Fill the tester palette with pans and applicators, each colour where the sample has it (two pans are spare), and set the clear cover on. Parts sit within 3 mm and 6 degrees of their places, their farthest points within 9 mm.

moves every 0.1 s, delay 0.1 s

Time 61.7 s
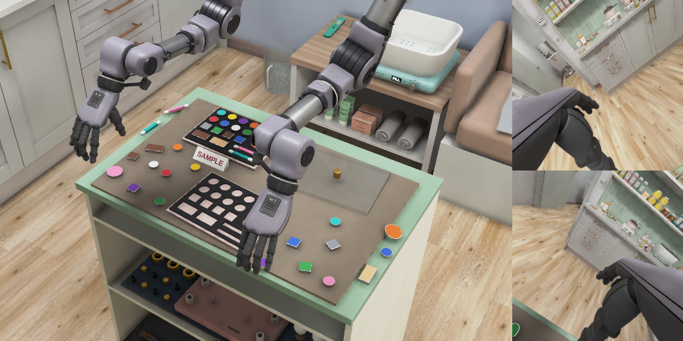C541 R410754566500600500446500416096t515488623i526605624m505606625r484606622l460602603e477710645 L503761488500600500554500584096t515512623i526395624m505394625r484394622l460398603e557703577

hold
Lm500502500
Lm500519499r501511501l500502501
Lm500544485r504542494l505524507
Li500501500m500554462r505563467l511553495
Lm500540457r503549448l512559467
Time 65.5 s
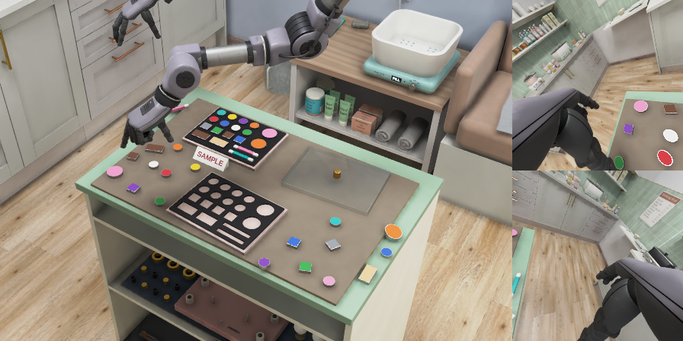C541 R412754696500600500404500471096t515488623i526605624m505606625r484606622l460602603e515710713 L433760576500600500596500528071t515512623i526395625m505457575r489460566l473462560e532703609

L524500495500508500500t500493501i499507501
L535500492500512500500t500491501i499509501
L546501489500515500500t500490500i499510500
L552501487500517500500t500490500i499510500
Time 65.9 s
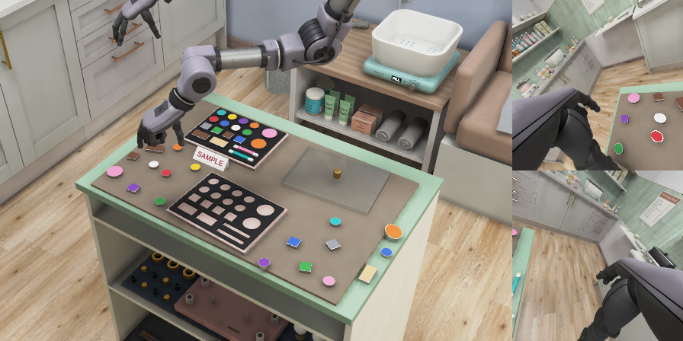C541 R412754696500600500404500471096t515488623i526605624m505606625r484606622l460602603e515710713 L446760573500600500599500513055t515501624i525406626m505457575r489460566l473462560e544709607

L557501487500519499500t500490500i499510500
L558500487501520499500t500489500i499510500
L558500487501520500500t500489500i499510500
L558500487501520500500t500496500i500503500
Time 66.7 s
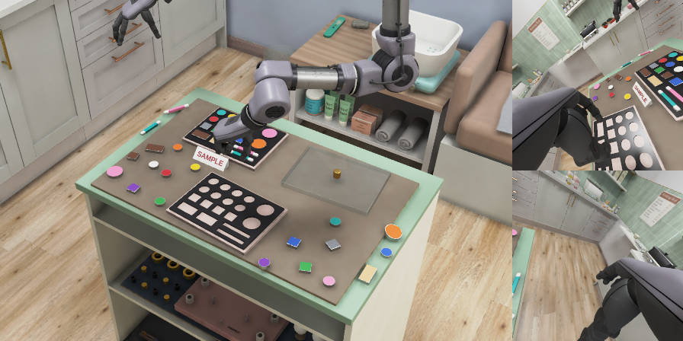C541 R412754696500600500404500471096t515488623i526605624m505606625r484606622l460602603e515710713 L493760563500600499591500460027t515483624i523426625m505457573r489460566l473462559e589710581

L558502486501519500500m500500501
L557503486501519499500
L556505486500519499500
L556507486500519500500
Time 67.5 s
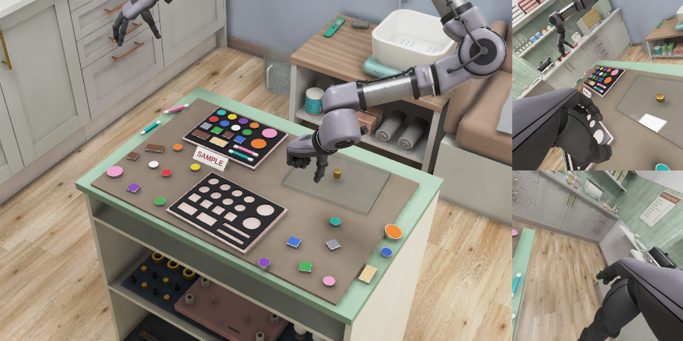C541 R412754696500600500404500471096t515488623i526605624m505606625r484606622l460602603e515710713 L541769553500600500555500417026t515482625i523425625m505457574r489460566l473462560e618677545

L538533491500513500500
L525534494500509500500
L512528497
L504519499
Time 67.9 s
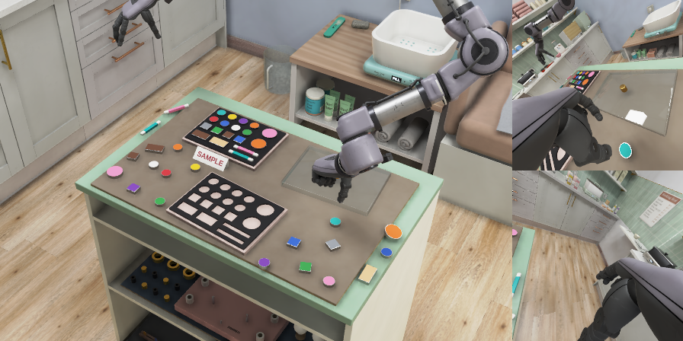C541 R412754696500600500404500471096t515488623i526605624m505606625r484606622l460602603e515710713 L550780550500600500546500411026t515482625i523425625m505457574r489460566l473462560e618682550

L501510500
hold
hold
hold
L500502500500501500500
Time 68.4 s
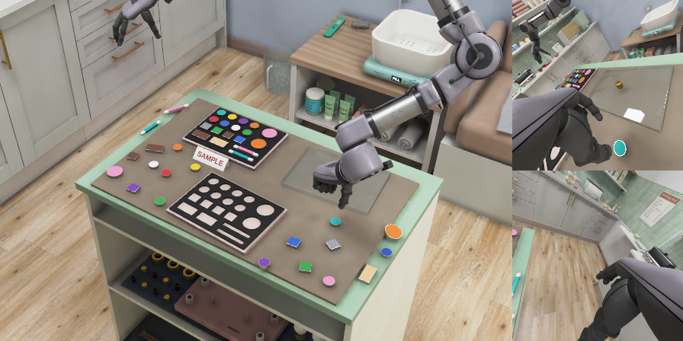C541 R412754696500600500404500471096t515488623i526605624m505606625r484606622l460602603e515710713 L550783550500600500546500411026t515482625i523425625m505457574r489460566l473462560e617685553

L500506499
L500511499
L500515500
L500515501
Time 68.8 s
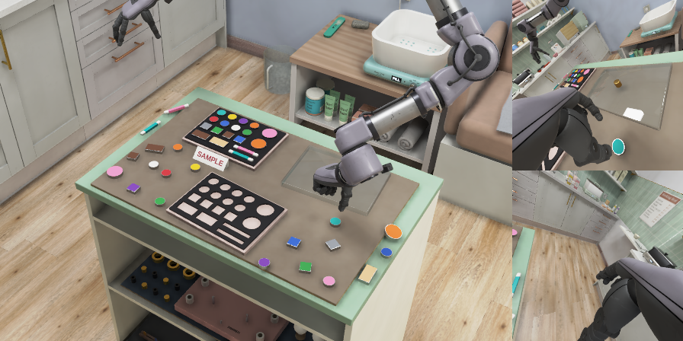C541 R412754696500600500404500471096t515488623i526605624m505606625r484606622l460602603e515710713 L551786550500600500545500411026t515482625i523425625m505457574r489460566l473462560e615688555

L500512500
L500507499
L500504500
L500502500
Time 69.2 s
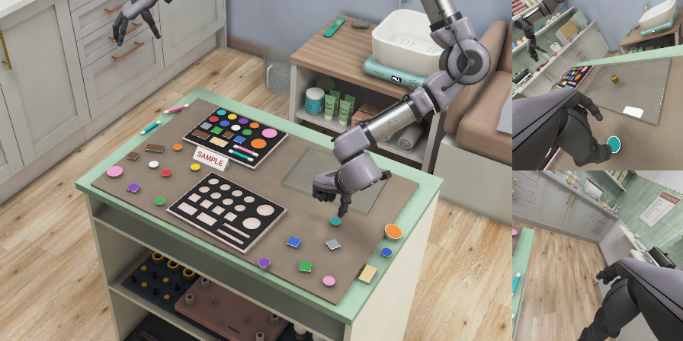C541 R412754696500600500404500471096t515488623i526605624m505606625r484606622l460602603e515710713 L551790550500600500545500411026t515482625i523425625m505457574r489460566l473462560e613691557

L500501500
hold
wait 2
L500496500
L501493499
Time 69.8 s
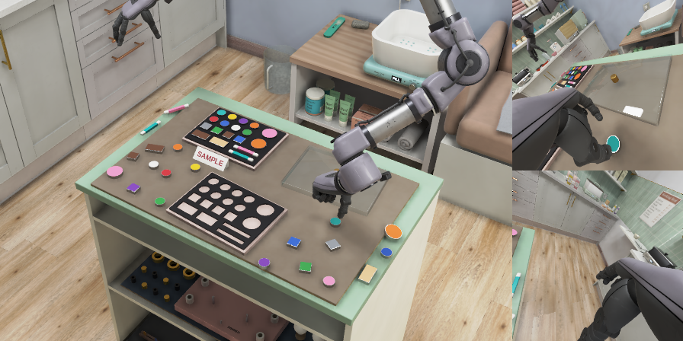C541 R412754696500600500404500471096t515488623i526605624m505606625r484606622l460602603e515710713 L551790550500600500545500411026t515482625i523425625m505457574r489460566l473462560e613691557

L504495496
L506501494
L505508494
L502511497
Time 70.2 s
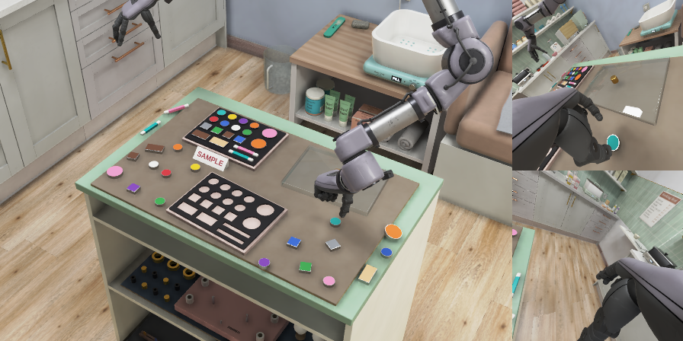C541 R412754696500600500404500471096t515488623i526605624m505606625r484606622l460602603e515710713 L552790549500600500545500411026t515482625i523425625m505457574r489460566l473462560e613689556

L500510500
L500506500
hold
L500501500
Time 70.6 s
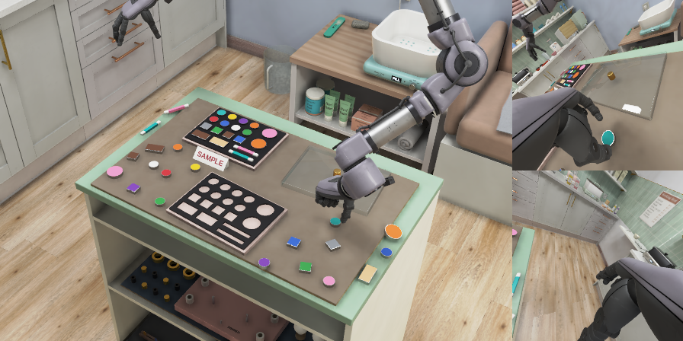C541 R412754696500600500404500471096t515488623i526605624m505606625r484606622l460602603e515710713 L553793548500600500545500411026t515482625i523425625m505457574r489460566l473462560e612692557

hold
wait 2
L500504500
L500508500
L500510501
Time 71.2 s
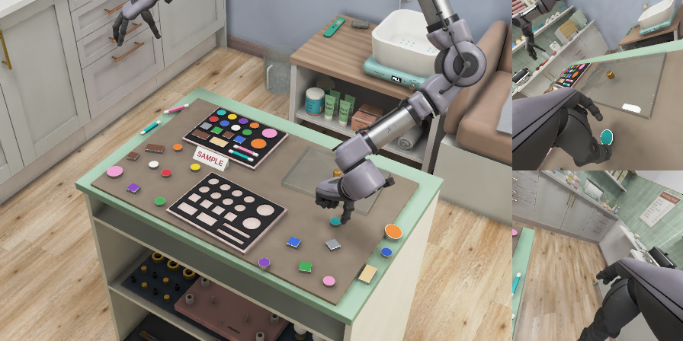C541 R412754696500600500404500471096t515488623i526605624m505606625r484606622l460602603e515710713 L552795548500600500545500411026t515482625i523425625m505457574r489460566l473462560e611693558

L501510501
hold
L500502500
hold
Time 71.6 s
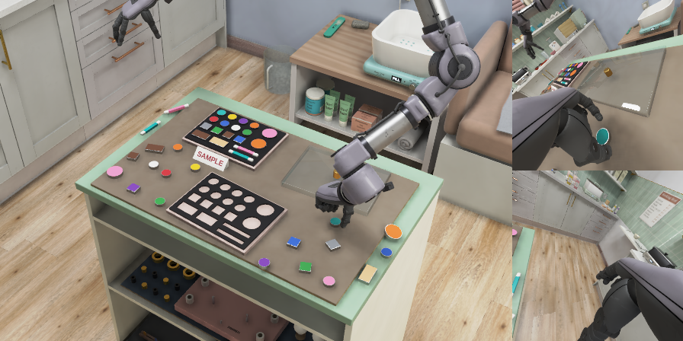C541 R412754696500600500404500471096t515488623i526605624m505606625r484606622l460602603e515710713 L553797548500600500545500411026t515482625i523425625m505457574r489460566l473462560e609695560

hold
L500501500
L500503500
L500505500
L500506501
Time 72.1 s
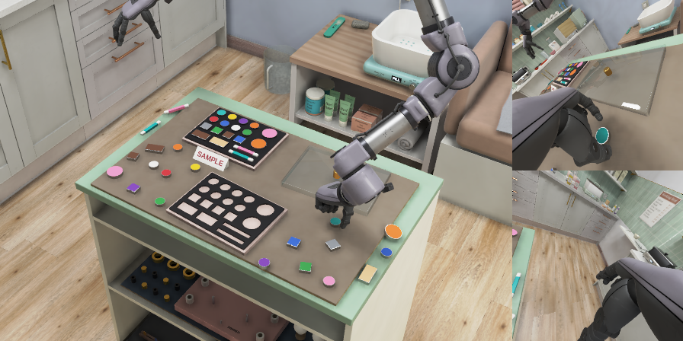C541 R412754696500600500404500471096t515488623i526605624m505606625r484606622l460602603e515710713 L553798548500600500545500411026t515482625i523425625m505457574r489460566l473462560e608695560

L500506501
L500506500
L500506499
L499505499
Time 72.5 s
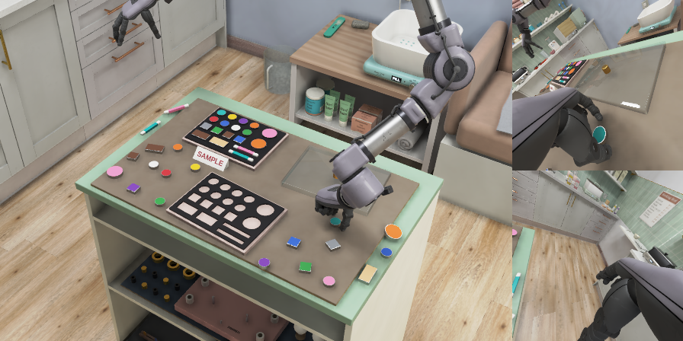C541 R412754696500600500404500471096t515488623i526605624m505606625r484606622l460602603e515710713 L553801548500600500545500411026t515482625i523425625m505457574r489460566l473462560e606697561

L500500500
Lt499501500
hold
hold
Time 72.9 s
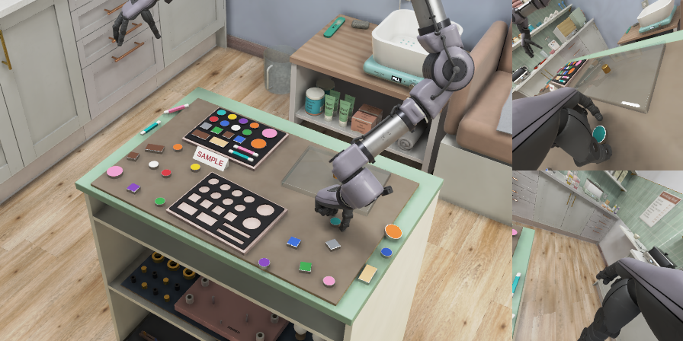C541 R412754696500600500404500471096t515488623i526605624m505606625r484606622l460602603e515710713 L553801548500600500545500411026t515482625i523425625m505457574r489460566l473462560e606697561

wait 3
L501500499501499500500t500498500i500501500
Lt500495500i500504500
Lt500495500
Lt500495500i499504500
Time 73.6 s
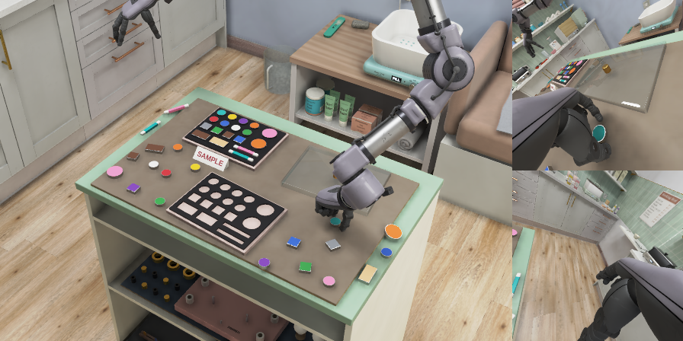C541 R412754696500600500404500471096t515488623i526605624m505606625r484606622l460602603e515710713 L553801548500600500546500411021t515479625i523428625m505457574r489460566l473462560e606697561

Lt500495500i499504500
Lt500495500i499504500
Lt500495500i499504500
Lt500494499i499504500
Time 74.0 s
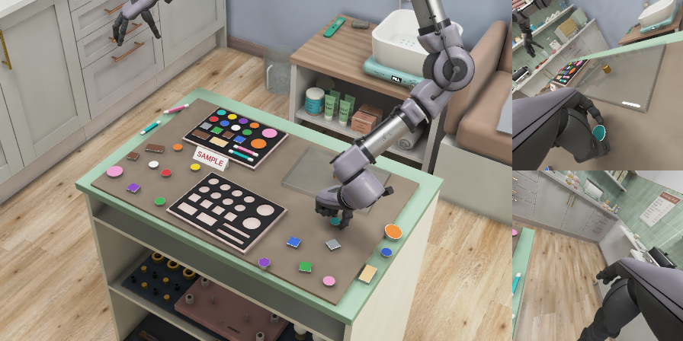C541 R412754696500600500404500471096t515488623i526605624m505606625r484606622l460602603e515710713 L553800548500600500546500411014t515474625i522433625m505457574r489460566l473462560e606697561

Lt500494499i499504500
Lt500495500i499504500
Lt501498499i500502499
Lt501494498i499506498m500500497r500500497l500500498
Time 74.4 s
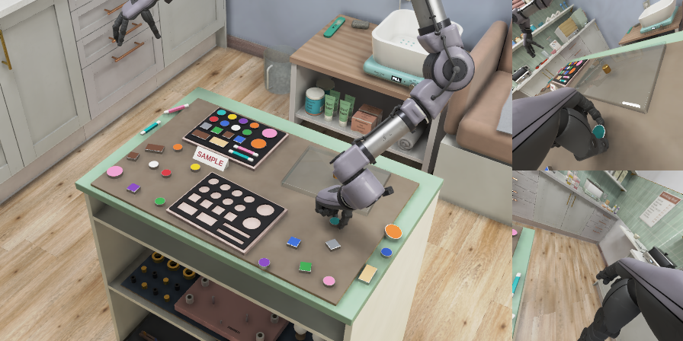C541 R412754696500600500404500471096t515488623i526605624m505606625r484606622l460602603e515710713 L553800548500600501546501411010t514471625i522436626m505457574r489460566l473462560e606697561

Lt501493498
Lt501494499m500500497r500500497l500500497
Lt501497499i500504499m500500497r500500497
Lm500500497l500500498
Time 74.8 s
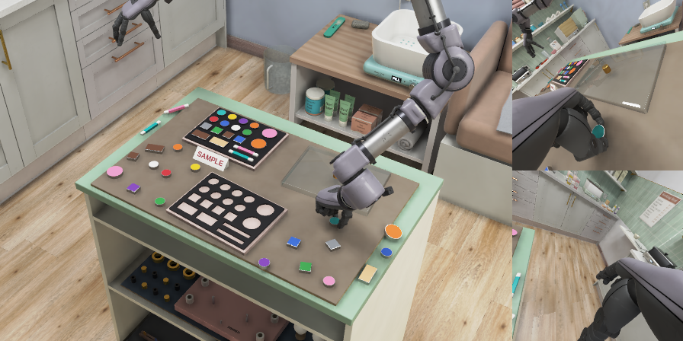C541 R412754696500600500404500471096t515488623i526605624m505606625r484606622l460602603e515710713 L553801548500600501546501411009t514471624i522436625m505456570r489460562l473462557e606697561

Lr500499498l500499498
hold
hold
hold
L500499500
